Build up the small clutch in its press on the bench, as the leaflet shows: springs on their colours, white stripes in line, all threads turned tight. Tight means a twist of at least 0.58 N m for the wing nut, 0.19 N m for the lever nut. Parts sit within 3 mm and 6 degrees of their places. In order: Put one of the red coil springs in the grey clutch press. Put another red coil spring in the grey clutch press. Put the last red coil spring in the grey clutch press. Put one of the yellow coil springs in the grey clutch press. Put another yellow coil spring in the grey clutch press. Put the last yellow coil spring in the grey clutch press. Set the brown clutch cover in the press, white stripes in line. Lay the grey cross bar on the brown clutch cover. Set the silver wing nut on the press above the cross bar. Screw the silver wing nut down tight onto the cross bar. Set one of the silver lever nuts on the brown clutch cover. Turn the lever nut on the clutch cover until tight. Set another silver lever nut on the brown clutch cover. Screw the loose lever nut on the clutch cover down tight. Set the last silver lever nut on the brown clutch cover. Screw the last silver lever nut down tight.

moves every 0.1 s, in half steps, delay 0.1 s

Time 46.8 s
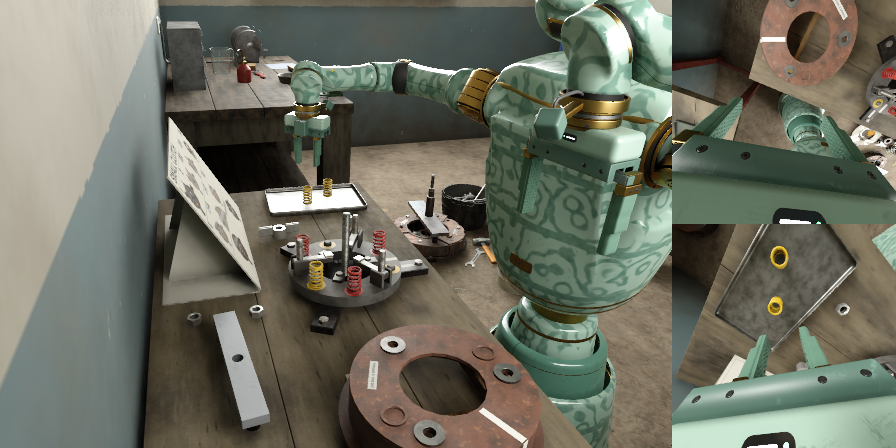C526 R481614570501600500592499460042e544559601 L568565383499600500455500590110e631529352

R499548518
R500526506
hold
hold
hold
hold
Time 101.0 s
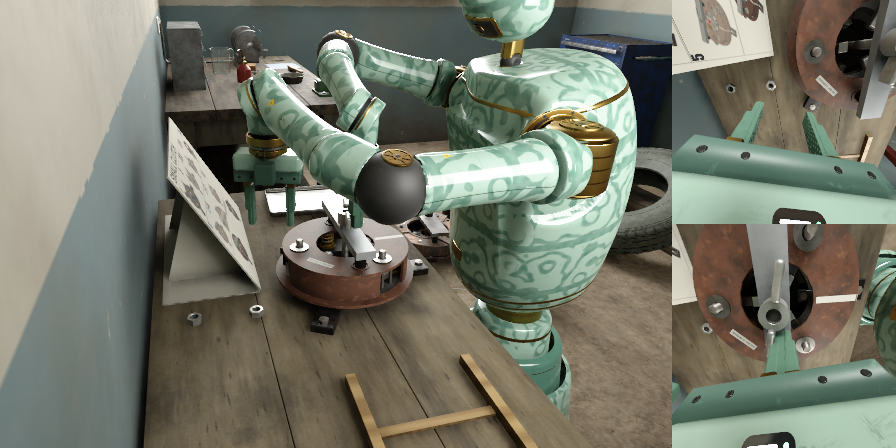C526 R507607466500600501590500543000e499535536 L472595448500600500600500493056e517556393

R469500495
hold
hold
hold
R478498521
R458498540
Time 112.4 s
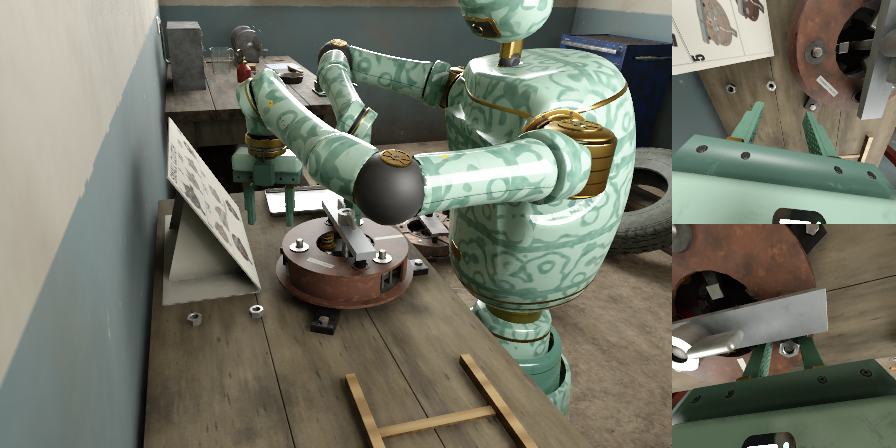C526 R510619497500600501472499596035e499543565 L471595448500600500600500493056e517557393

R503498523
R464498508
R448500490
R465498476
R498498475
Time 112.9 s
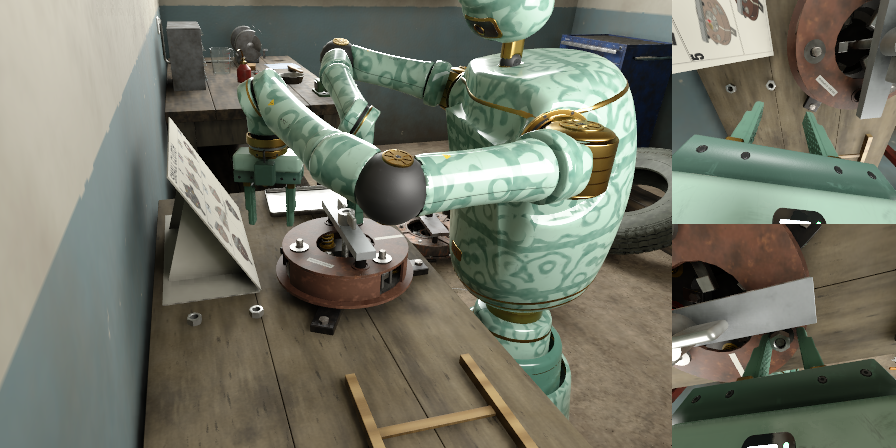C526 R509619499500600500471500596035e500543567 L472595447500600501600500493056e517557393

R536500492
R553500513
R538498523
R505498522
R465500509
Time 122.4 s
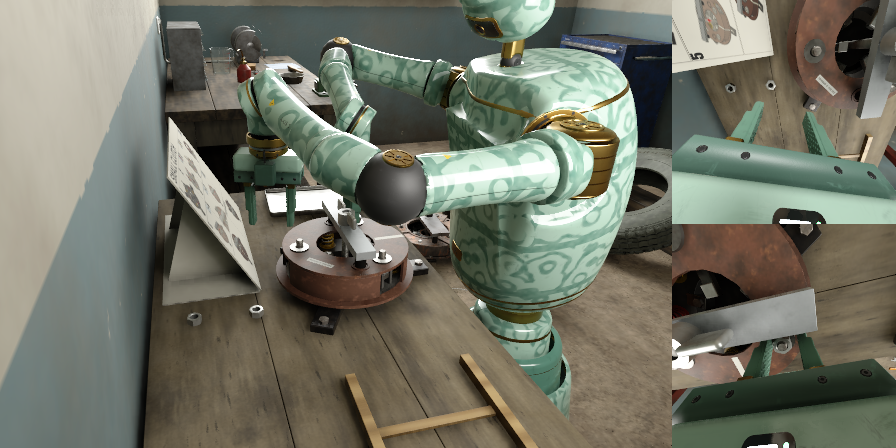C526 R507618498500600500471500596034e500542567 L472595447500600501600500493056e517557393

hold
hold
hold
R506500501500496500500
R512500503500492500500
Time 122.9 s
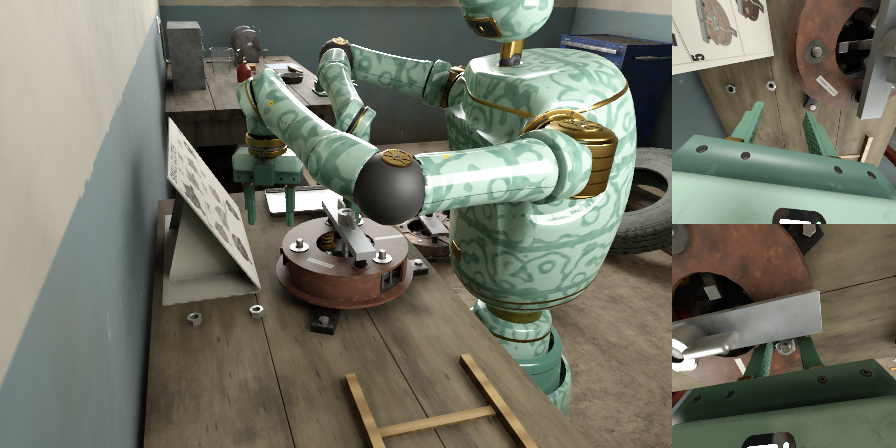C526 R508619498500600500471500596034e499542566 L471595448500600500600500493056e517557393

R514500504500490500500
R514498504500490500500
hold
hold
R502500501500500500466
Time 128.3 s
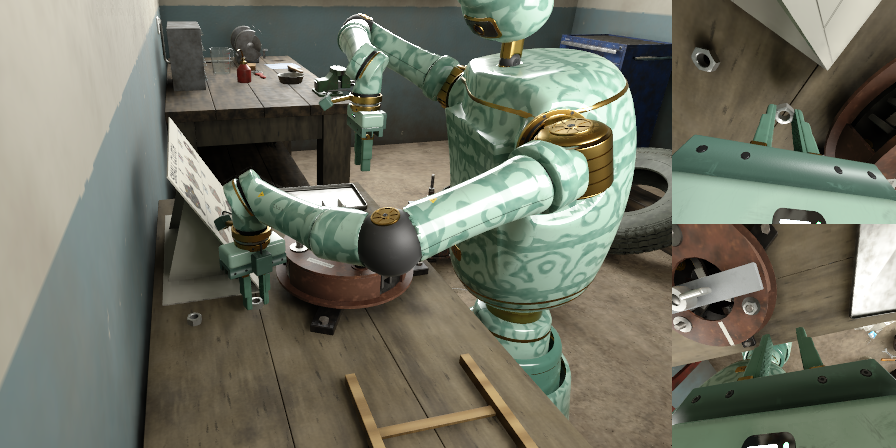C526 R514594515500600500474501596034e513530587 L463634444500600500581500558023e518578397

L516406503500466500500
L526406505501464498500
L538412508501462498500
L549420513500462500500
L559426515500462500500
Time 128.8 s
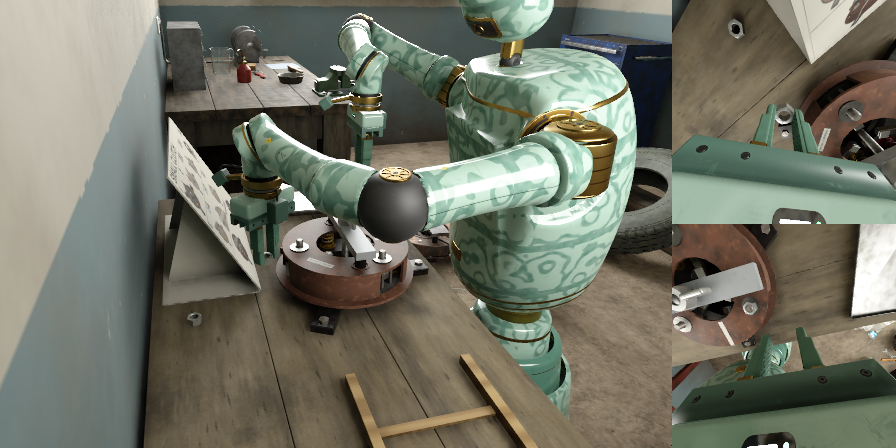C526 R514594515500600500474501596034e513530587 L470610445499600500559500581023e518562391

L569434518501462498500
L575446518501462498500
L581454519501462498500
L589466522501462498500
L591478523501462498500e516460489
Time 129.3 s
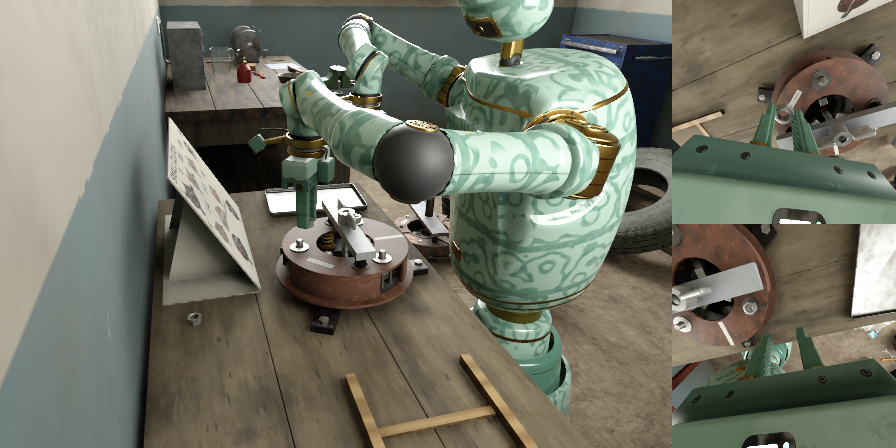C526 R514594515500600500474501596034e513530587 L490595450499600500527500596023e522545386

L592490524501462498500e512470492
L592502524501464498500
L591518523501464498500
L585534520501462498500
L570554516501464498500
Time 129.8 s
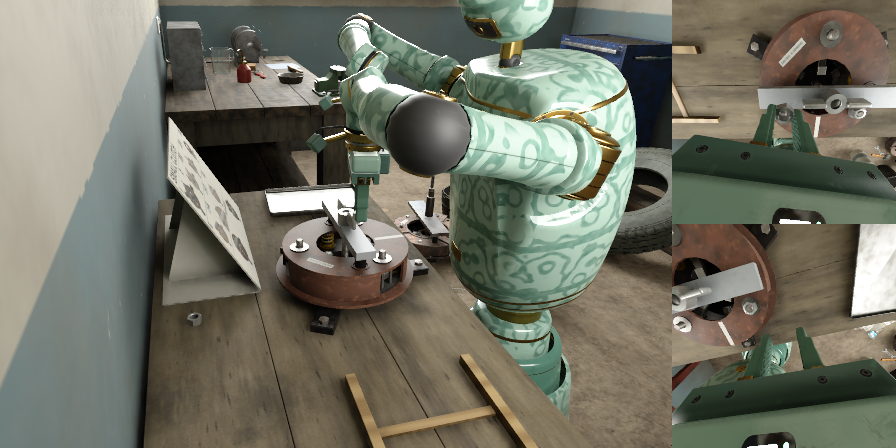C526 R514594515500600500474501596034e513530587 L514596456499600500493500600023e525536384

L552566512500468500500
L529558509500478500500
L514542504502488501500e490532502
L504520500
hold
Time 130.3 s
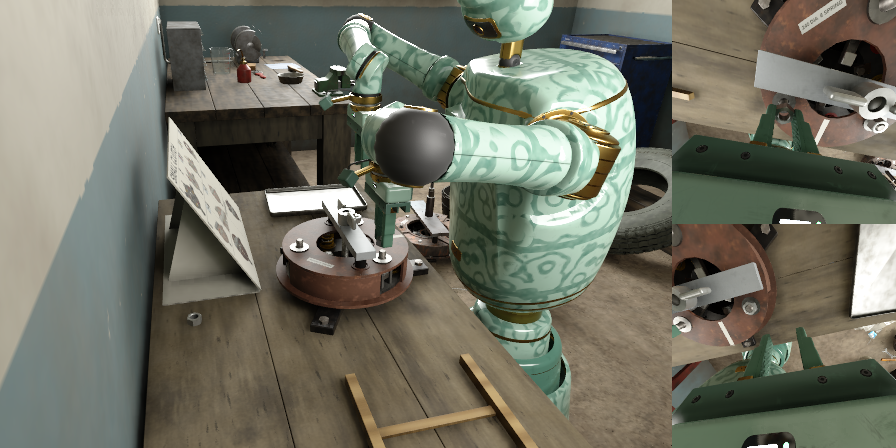C526 R514594515500600499474501596034e513530587 L523610458499600500471500596023e522541387

hold
L501498503
hold
L502502501
L500506500
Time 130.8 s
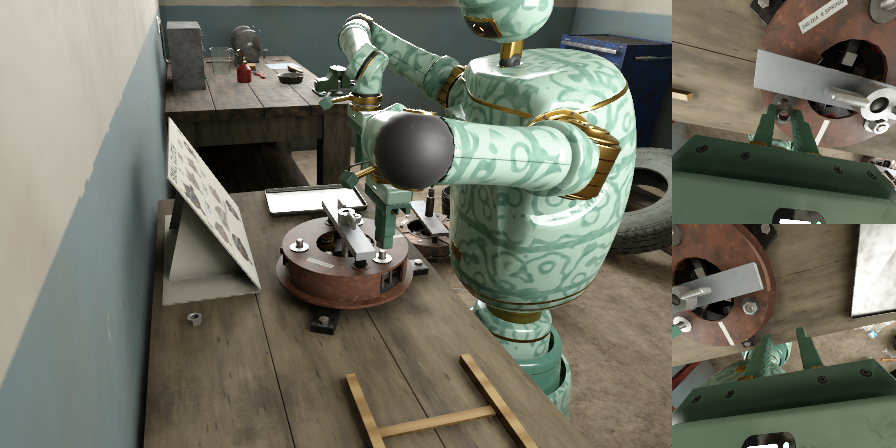C526 R514594515500600500474500596034e513530587 L523611458499600500471499596023e522542387

L500512500
L502516501
L502516501
L502516501
L500514500
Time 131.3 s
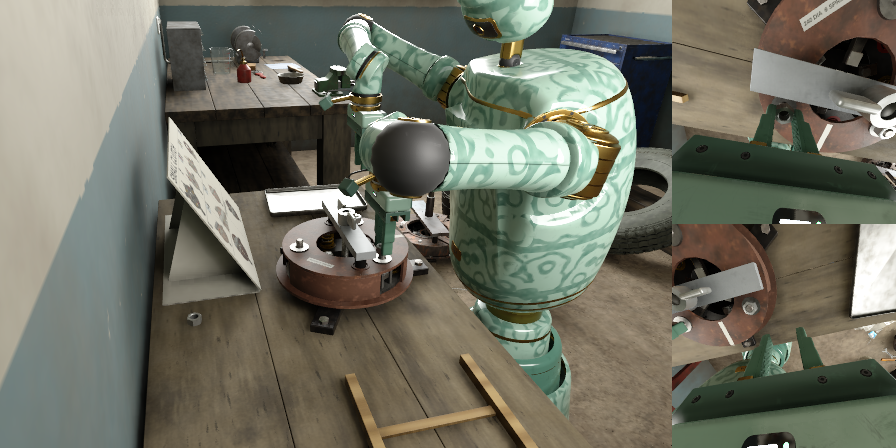C526 R514594515500600500474500596034e513530587 L523614458499600500471499596023e521544387

L500508500
hold
hold
hold
L500500500500500500500
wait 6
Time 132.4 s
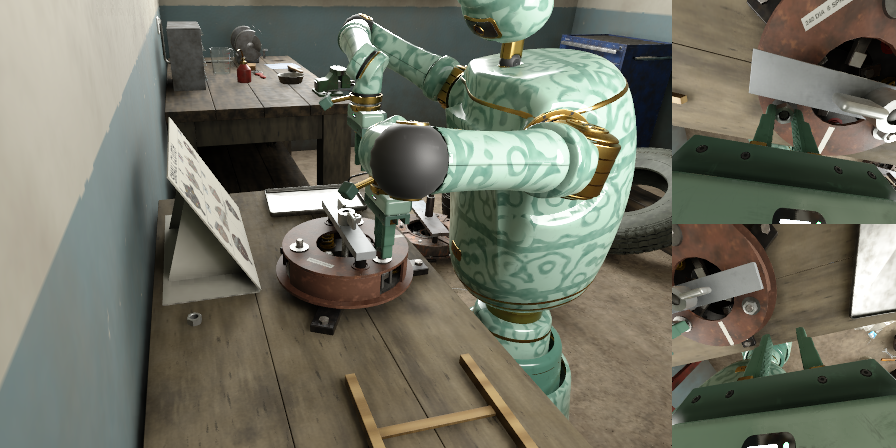C526 R514594515500600500474500596034e513530587 L523616458499600500471500596023e521545387

hold
L500500500500500500511
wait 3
L502500501
L504506502501500498500
L505510504
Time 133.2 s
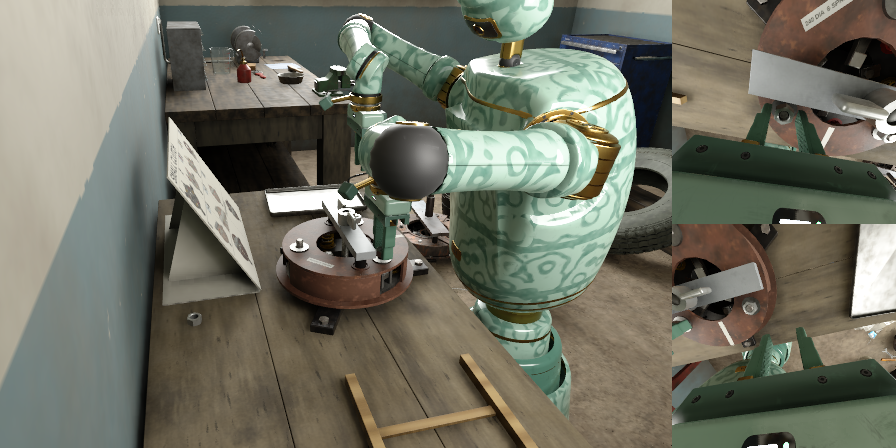C526 R514594515500600500474500596034e513530587 L523616458499600500471500596034e521546387

L500506509
L494502513
L482500505
L474500495
L481498483
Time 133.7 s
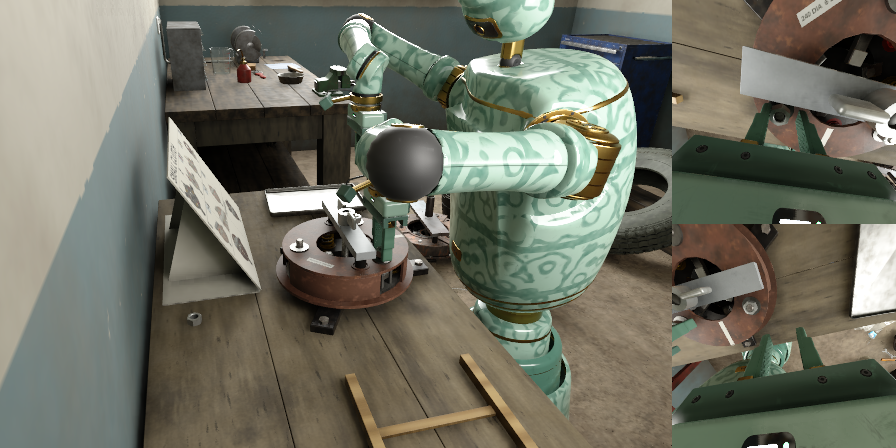C526 R514594515500600500474500596034e513530587 L522617459501600500471500596035e520547389

L503498479
L536498492
L554498511
L538500523
L501500527
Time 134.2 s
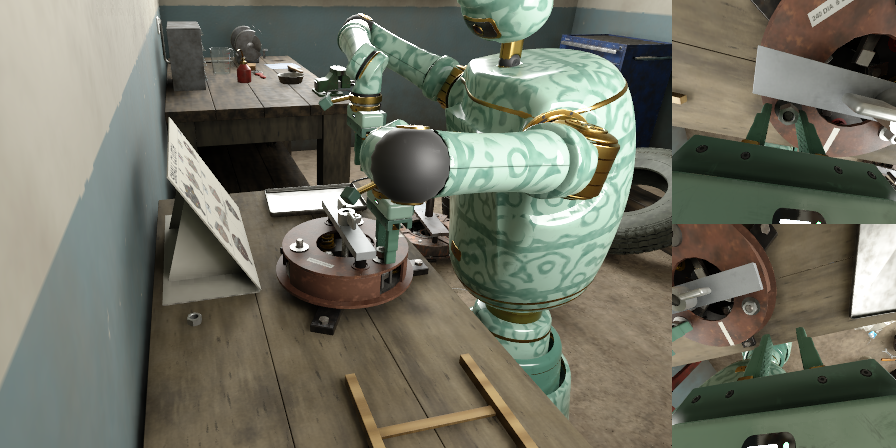C526 R514594515500600500474501596034e513530587 L526617457500600500471500596034e521546387

L463500510
L447500487e508512482
R500500500 L462498477e515514472
L496498479
L536498492500500500500
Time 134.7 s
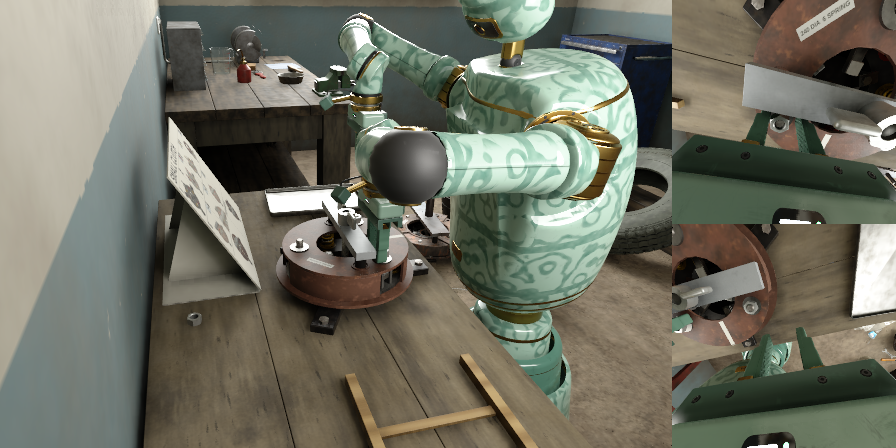C526 R514594515500600500474500596034e513530587 L520617457501600500471500596034e521547387

L554498511
L537500525
L504500526
L465500509
L449500486
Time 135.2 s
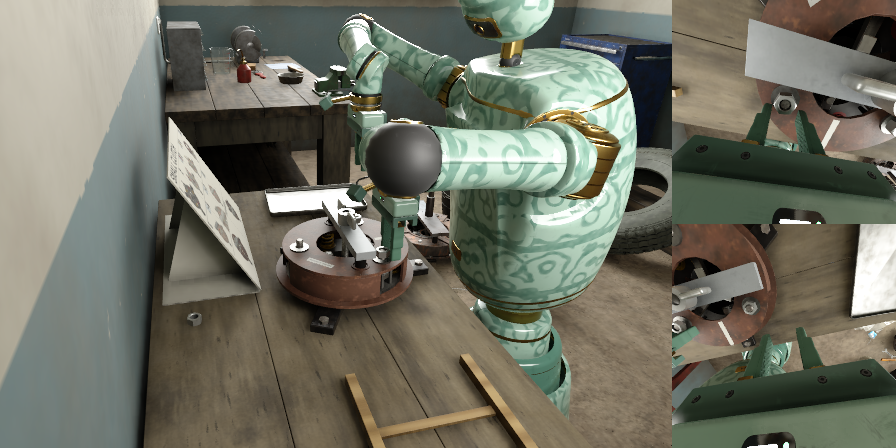C526 R514594515500600500474500596034e513530587 L526617460500600500471500596034e519546390

L462500477
L495498478
L536498492e506502487
L554498511
L537500525
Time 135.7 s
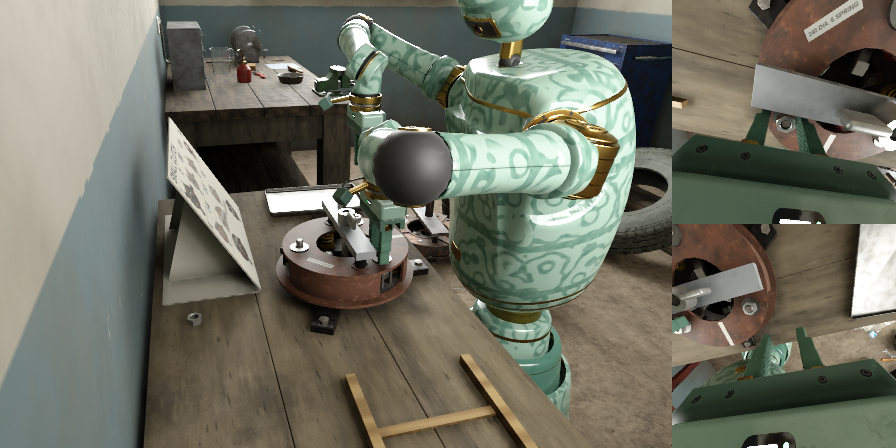C526 R514594515500600499474501596034e513530587 L523617456500600500471500596035e522547386

L506500527
L465500509
L449500486
L460498476
L495498478
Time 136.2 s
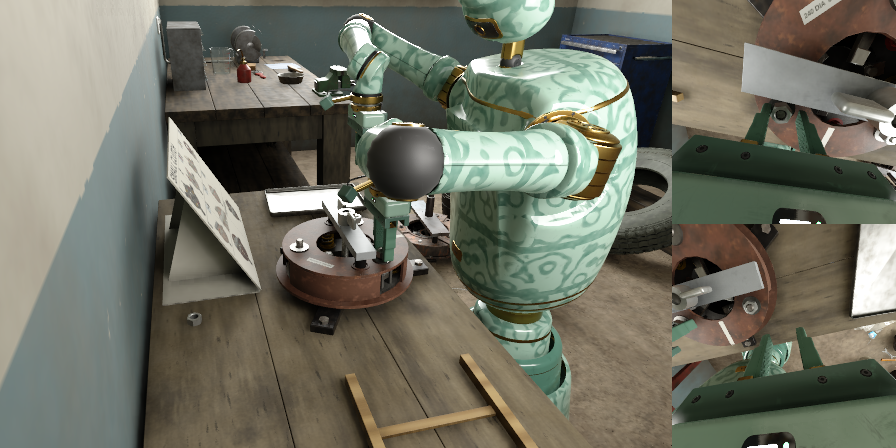C526 R514594515500600500473500596034e513530587 L522617458501600500471501596035e520547388

L536498492
L554498511
L537500525e483500528
L502498525
L464500508
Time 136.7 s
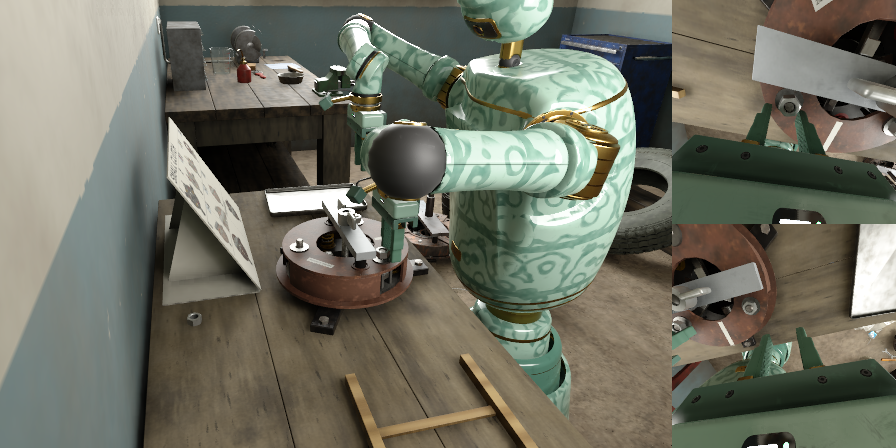C526 R514594515500600500474501596034e513530587 L527617459500600500471500596034e520546389

L448500488
L462500477
L495500478
L534498493
L554498511
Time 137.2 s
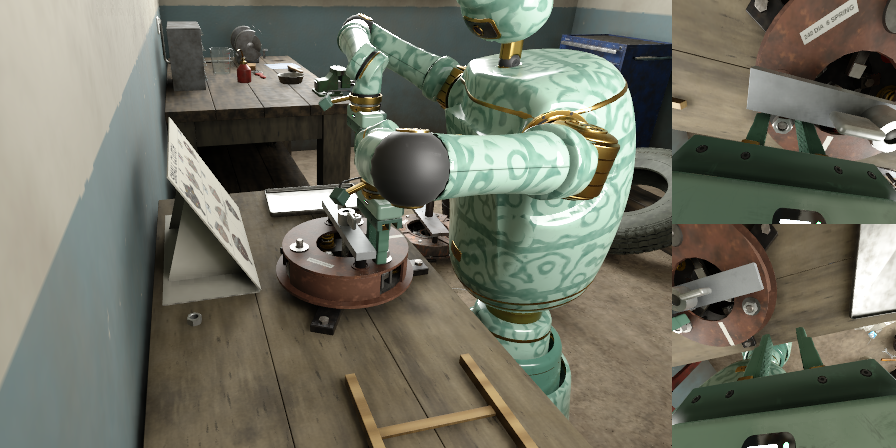C526 R514594515500600499474501596034e513530587 L520617456501600500471500596034e522547386

L537498525
L504498526
L464500508e497510503
L447500487e508516482
L460500476
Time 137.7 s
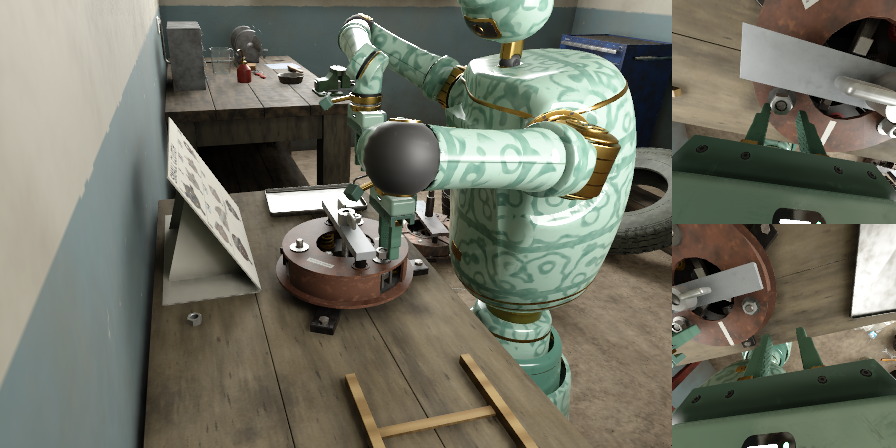C526 R514594515500600500474500596034e513530587 L525617460501600499471501596036e519546390

L495500478
L536500494
L554498511
L537498525
L504498526
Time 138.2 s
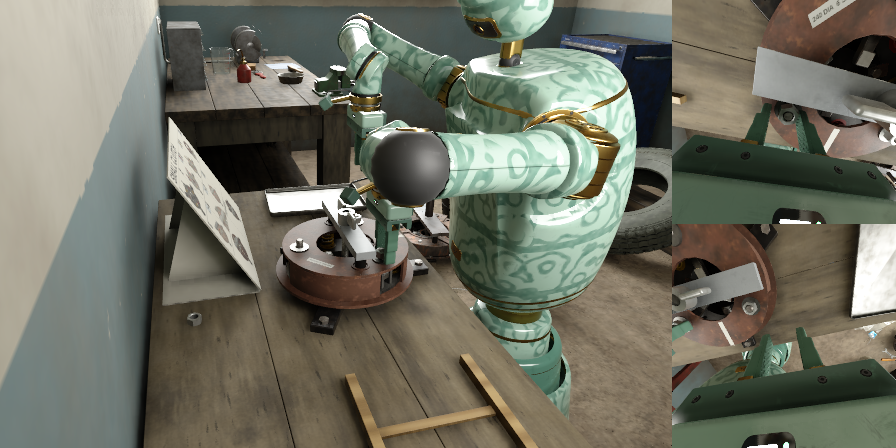C526 R514594515500600500474501596034e513530587 L526617458500600500471500596034e521547387

L464498508
L448500488
L462500477
L496500479
L536498492e506504487
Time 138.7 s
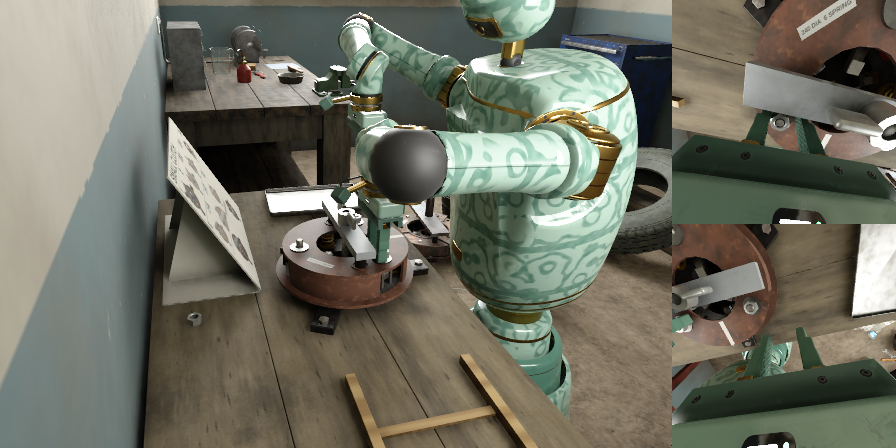C526 R514594515500600500474500596034e513530587 L520617457501600500471500596034e521547387

L554498511
L535498524
L502498525
L465500509
L449500486
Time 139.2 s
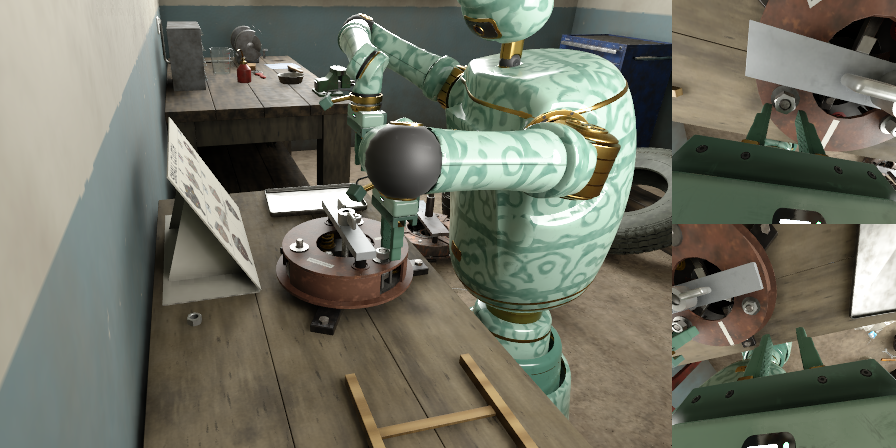C526 R514594515500600500474500596034e513530587 L526617460500600500471500596034e519546390

L462500477
L495500478
L536498494
L555498509
L535498515
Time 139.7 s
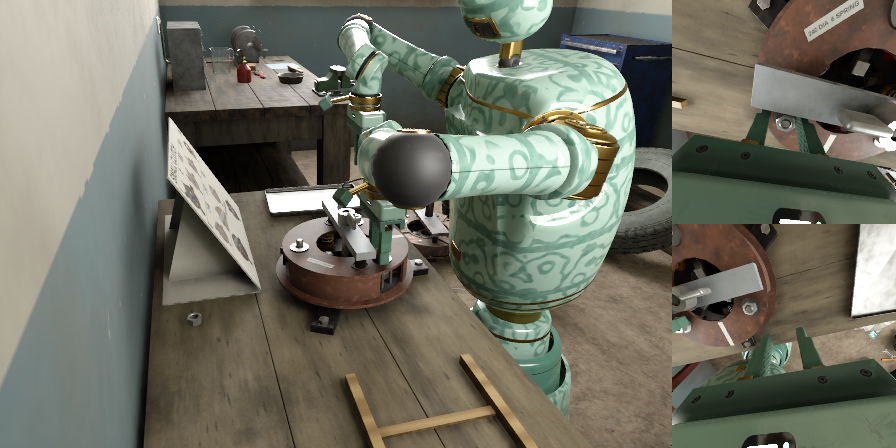C526 R514594515500600500474501596034e513530587 L523617456501600500471500596034e522547386

L510498513
hold
L498500504
hold
hold
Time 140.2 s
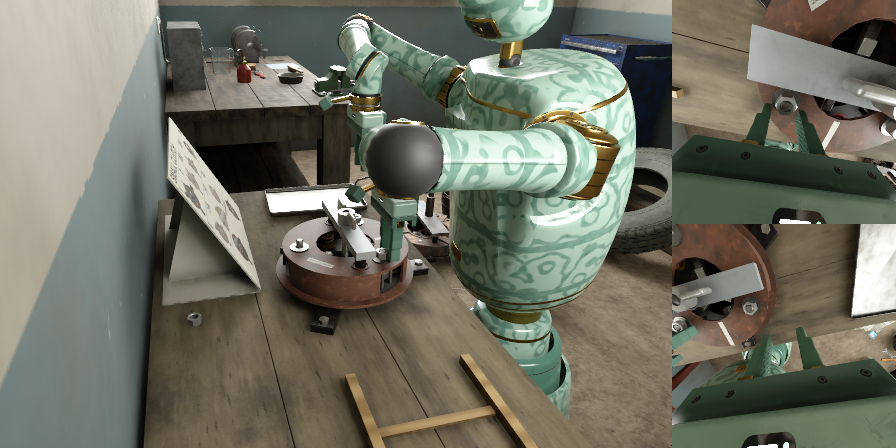C526 R514594515500600500474500596034e513530587 L527617459501600500471500596034e520546389

L501500507
L498500510
L471500500e501512494
L450500484
L460500476
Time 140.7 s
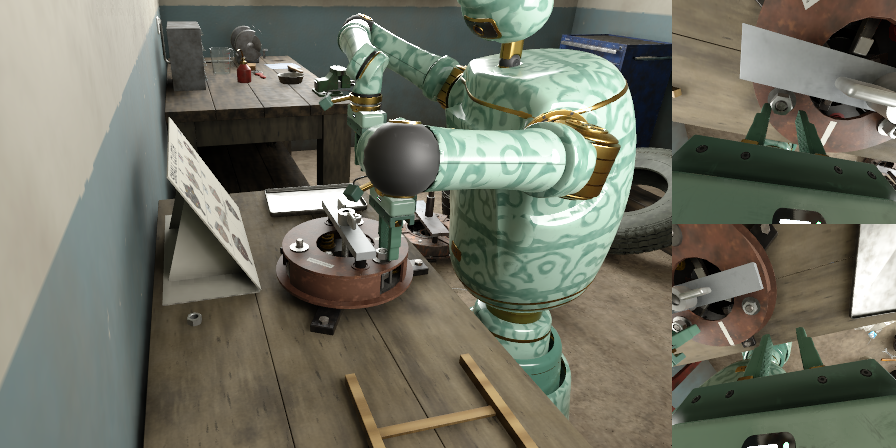C526 R514594515500600499474501596034e513530587 L525617460501600500471501596035e519547390

L494498475
L533498491
L554498511
L540498522
L511498525
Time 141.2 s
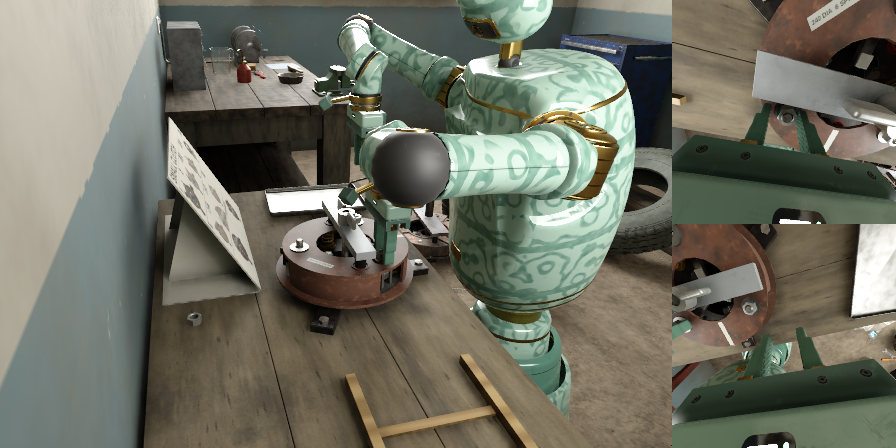C526 R514594515500600499474501596034e513530587 L525617458500600501471500596035e521547387

L469500510
L448500490
L462500477
L494498475e517510472
L533498491
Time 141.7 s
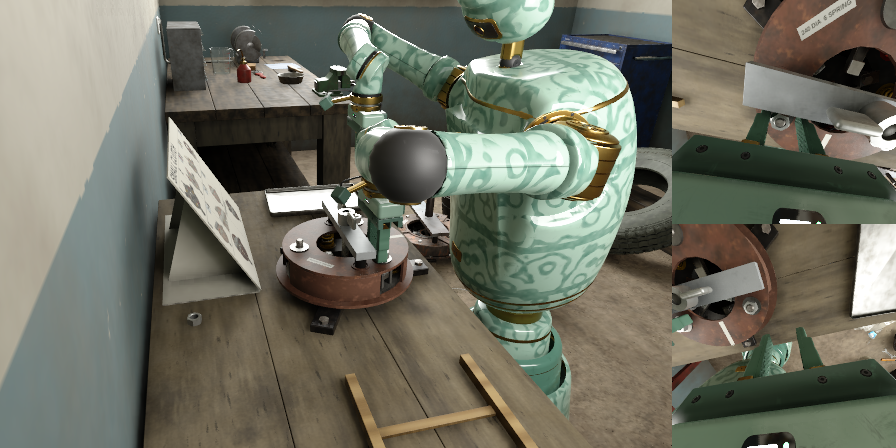C526 R514594515500600500474500596034e513530587 L520617457501600500471500596034e521547387

L554498511
L540500522
L509500524
L467500509
L448500490
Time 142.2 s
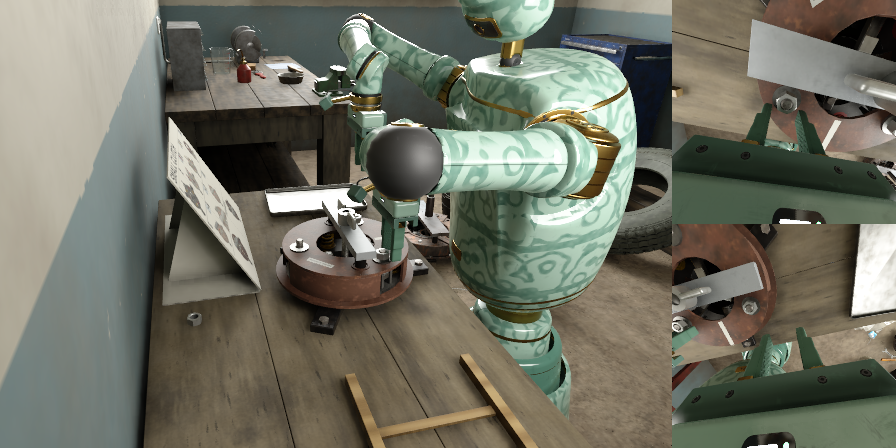C526 R514594515500600500474500596034e513530587 L527617460500600500471500596034e519546390

L460498476
L493498477
L533498491
L555498509e493498510
L542500523
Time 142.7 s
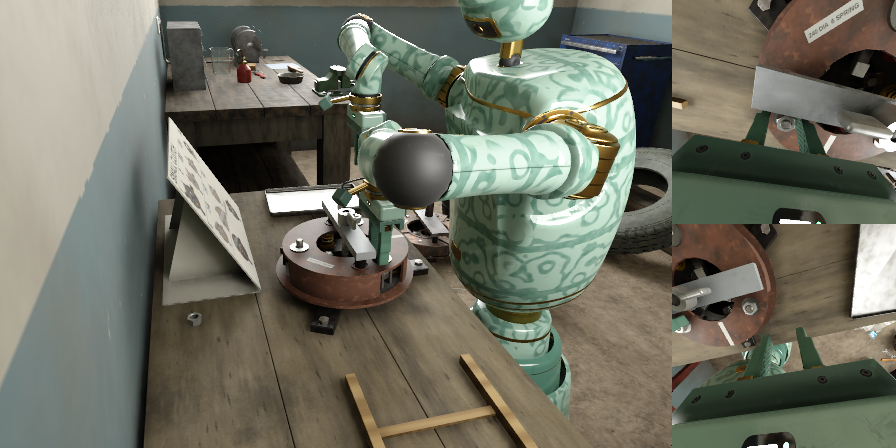C526 R514594515500600500474501596034e513530587 L522617456500600500471500596035e522547385

L511500525
L467498509
L448500490
L460500476
L493498477
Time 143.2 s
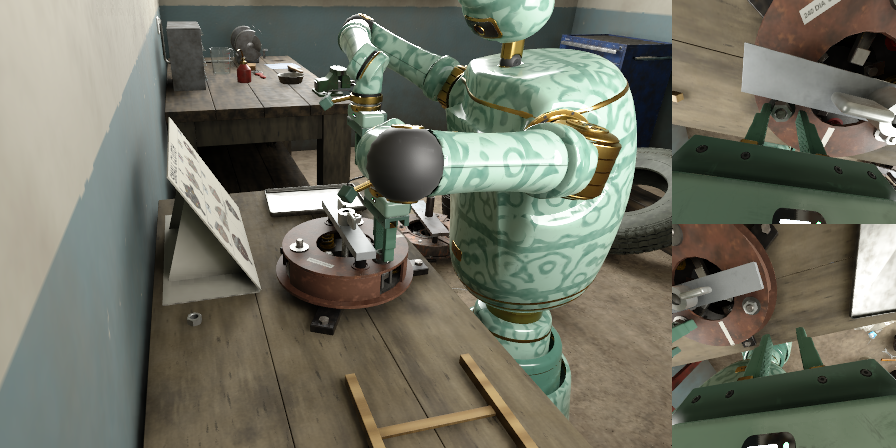C526 R514594515500600500473500596034e513530587 L522617458501600500471501596035e520547388

L535498491
L555498509
L540500522
L509498524
L467500509e495510506
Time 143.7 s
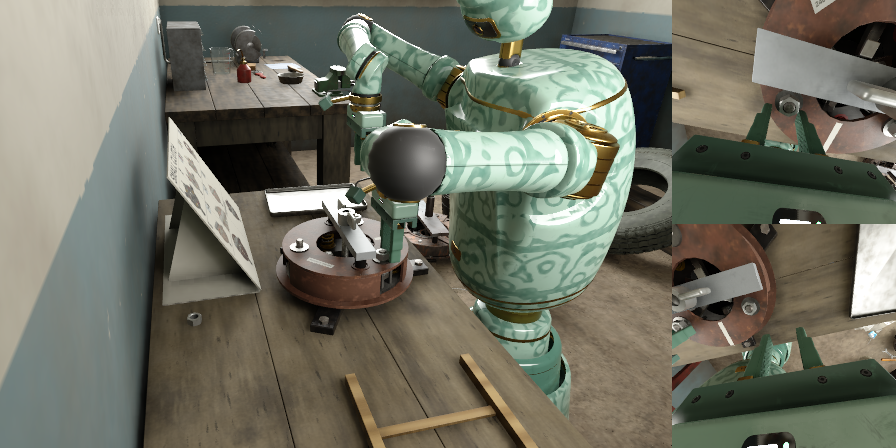C526 R514594515500600499474501596034e513530587 L527617459500600500471500596034e520546388

L447500492e506516487
L462500483
L490500489
hold
L503498497
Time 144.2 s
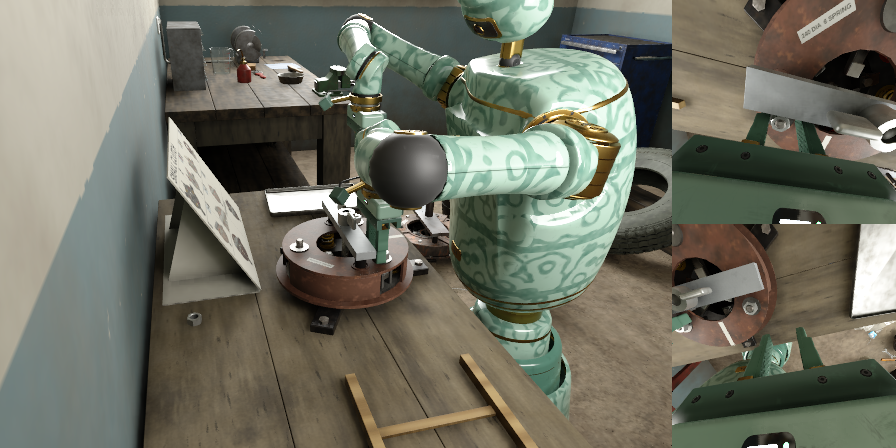C526 R514594515500600500474501596034e513530587 L520617457501600500471500596034e521548387

hold
hold
L504498502500492500500
L505498502500482500500
L510500502499468502500
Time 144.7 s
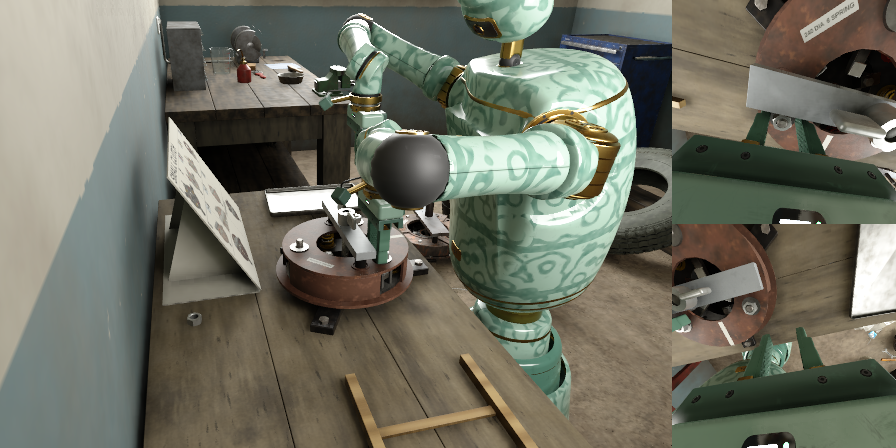C526 R514594515500600500474501596034e513530587 L521617457501600500469500595034e521548386

L512500503499458502500
L512498503500464500500
L507498503500476500500
L504500502500488500500
L503500499500496500466
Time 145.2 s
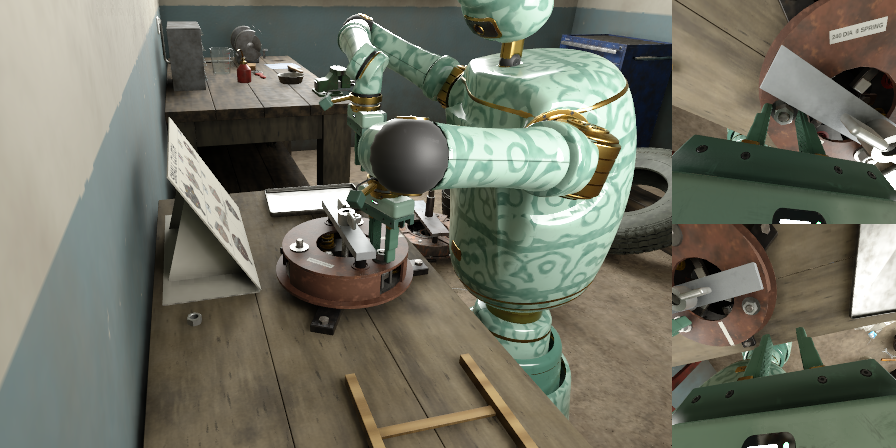C526 R514594515500600500474500596034e513530587 L523617458500600500443500582034e521544388

hold
hold
hold
L502498501500502500500
L502498501500510500500
L502498501500518500500
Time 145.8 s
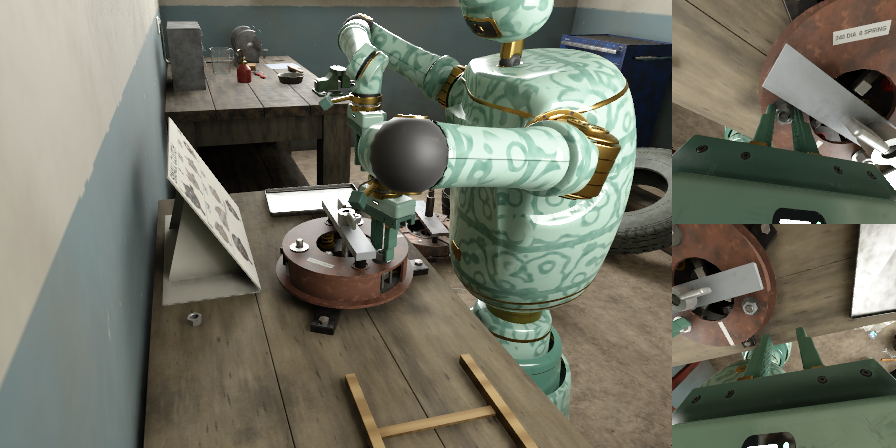C526 R514594515500600500474501596034e513530587 L523617458500600500441500581023e521544388

L502498501500514500500
L502498501500506500500
hold
hold
L502498501500510500500
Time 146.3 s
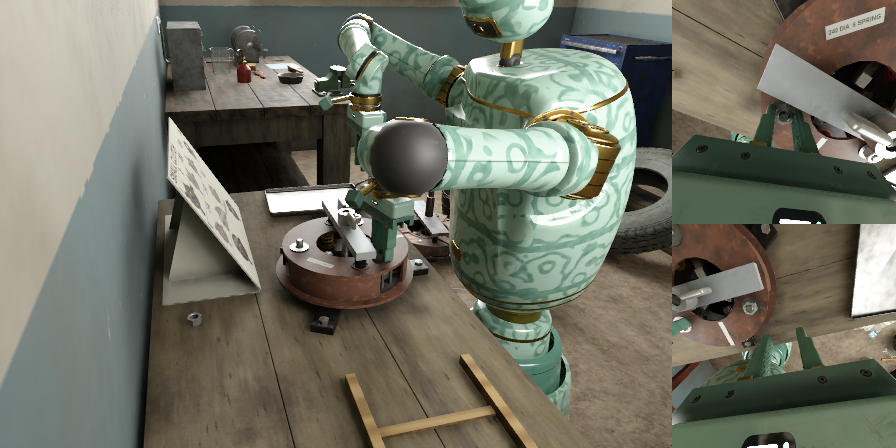C526 R514594515500600500474500596034e513530587 L523617458500600500449500586023e521544388

L502498501500518500500
L502498501500514500500
hold
hold
L502498501500500500511
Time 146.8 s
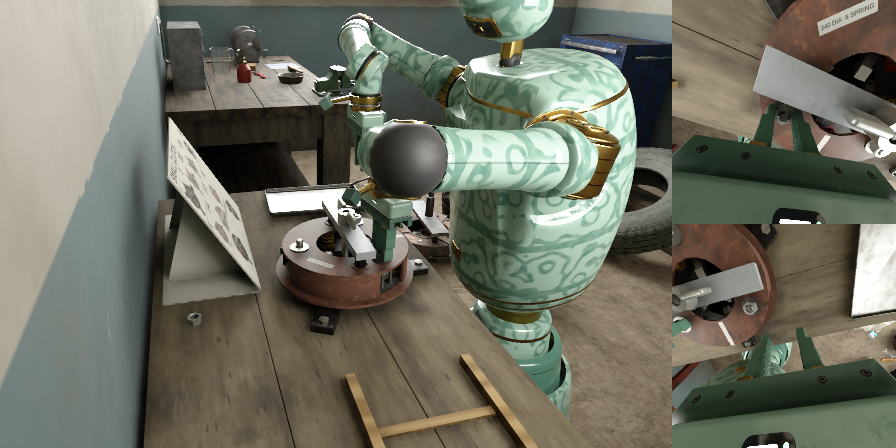C526 R514594515500600500474500596034e513530587 L523617458500600500457500590023e521545388

hold
hold
hold
hold
L500500500500508500500
L500498500500516500500
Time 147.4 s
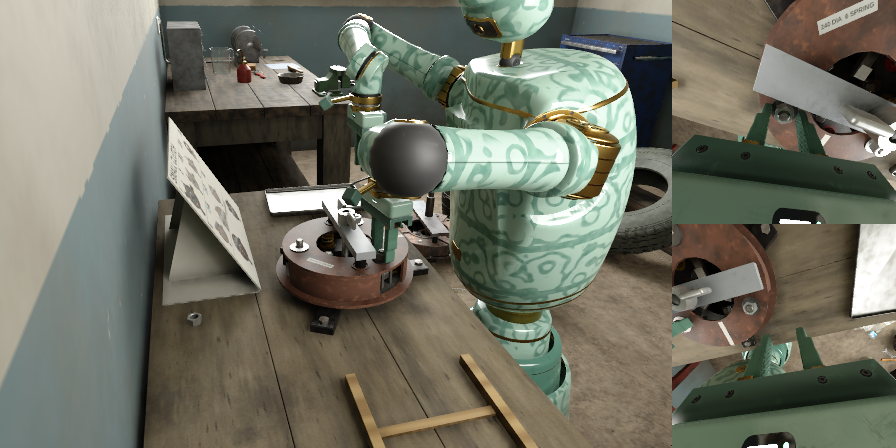C526 R514594515500600500474500596034e513530587 L523617458500600500457500590034e521545388

L501498498500520500500e501512494
L503500499500518500500
L504500500500512500500
L503498503
L500498509
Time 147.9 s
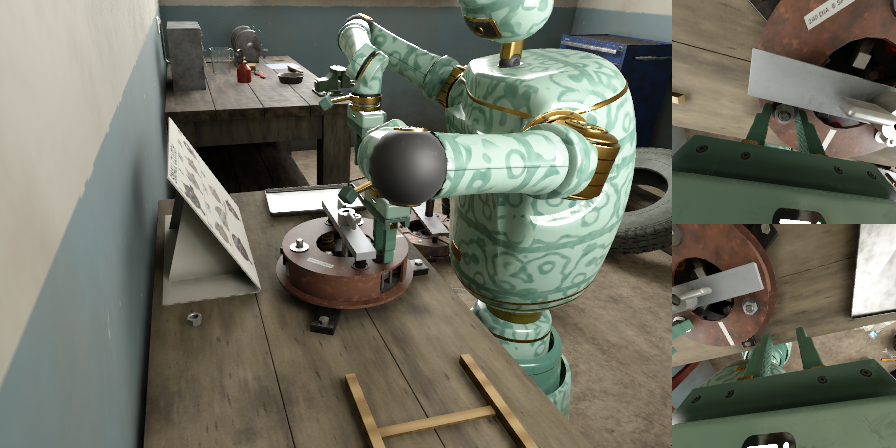C526 R514594515500600500474500596034e513530587 L523617458500600500471500596034e521547387

L494500513
L482500505
L474500495
L481500483
L500500476
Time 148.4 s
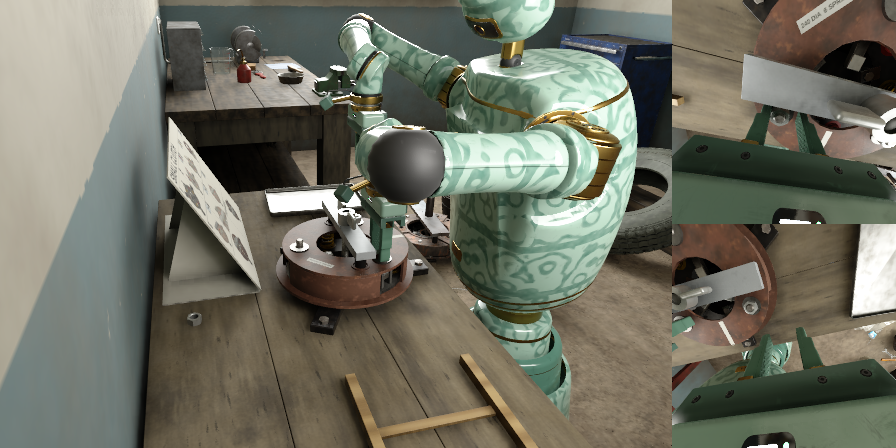C526 R514594515500600500474500596034e513530587 L521617458501600500471500596034e520547388

L534498489
L554498511
L544498524
L510498526
L467500509
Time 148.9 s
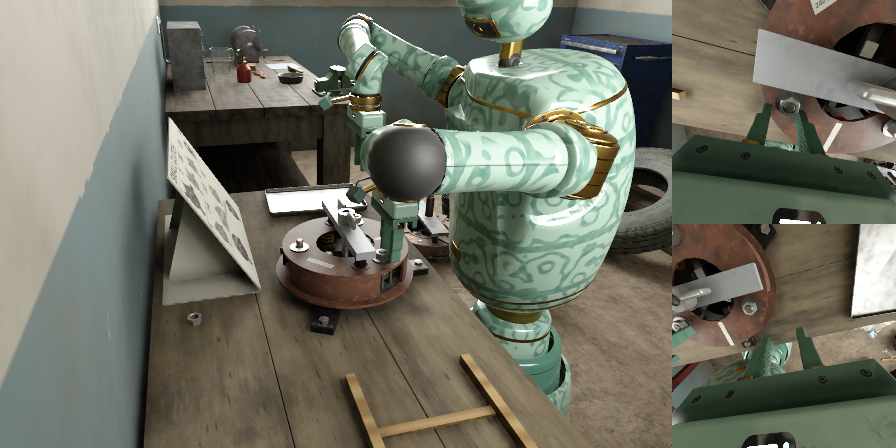C526 R514594515500600499474501596034e513530587 L527617459500600500471500596034e520546388

L448502490e507516485
L460500476e515516467
L492500474
L533498491
L555498509
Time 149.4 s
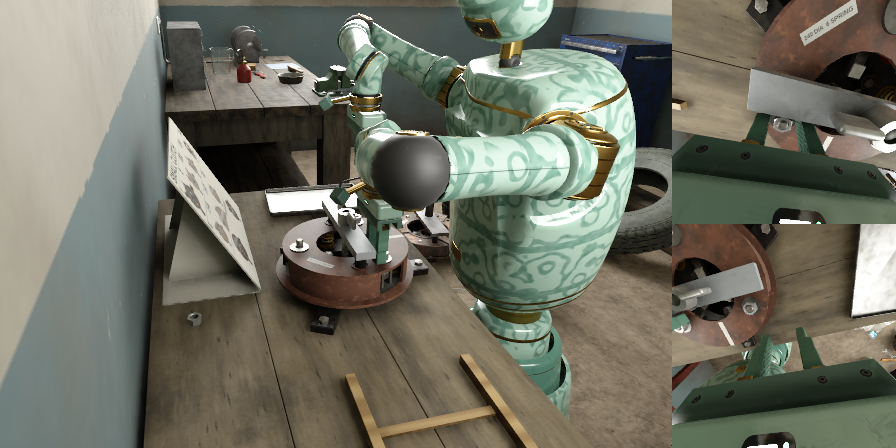C526 R514594515500600500474501596034e513530587 L520617456500600500471500596034e522548385

L542498514
L514498513
L499500508
hold
hold
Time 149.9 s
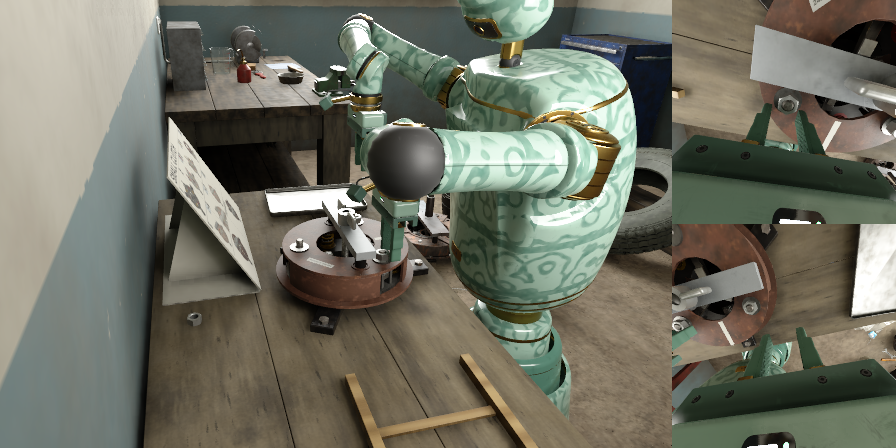C526 R514594515500600500474500596034e513530587 L527617459500600500471500596034e520546389

hold
L494500499500496500500
L488500497500492500500
L485500495500492500500
L486498496500494500500
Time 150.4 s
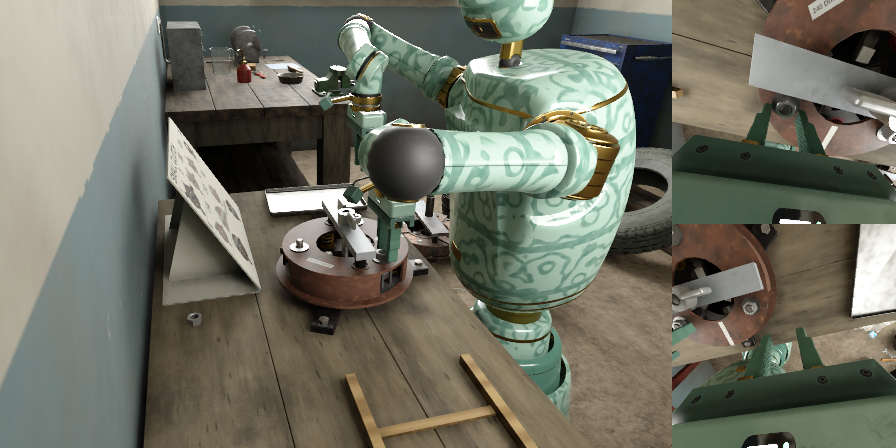C526 R514594515500600500474501596034e513530587 L525617458500600500468500595034e520546388

L493498497500496500500
hold
L500500500
L500500500500500500466
hold
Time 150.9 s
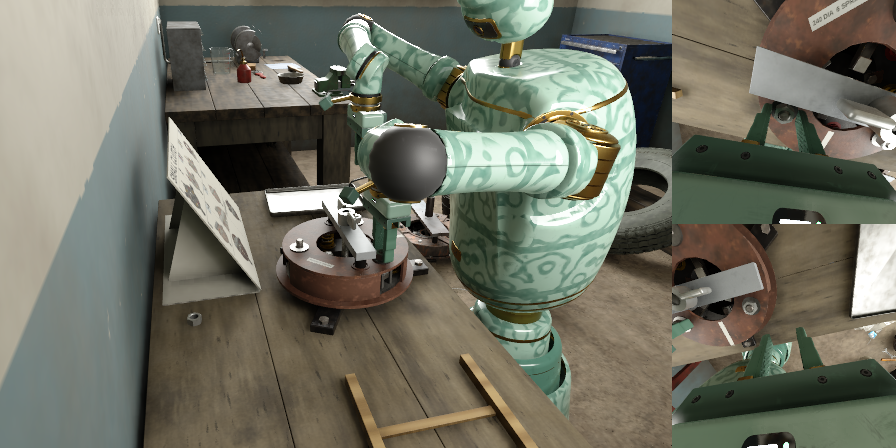C526 R514594515500600500474500596034e513530587 L523617458500600500466500594034e521546387

hold
hold
hold
L502498501499510502500
L502498501500520500500
L502498501500516500500
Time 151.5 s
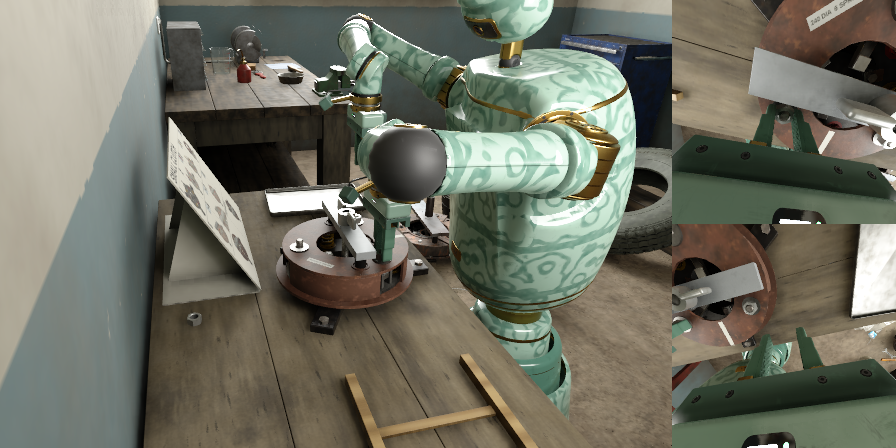C526 R514594515500600500474500596034e513530587 L523617458500600500469500595023e521546388

L502498501500508500500
hold
hold
L502498501500504500511
hold
hold
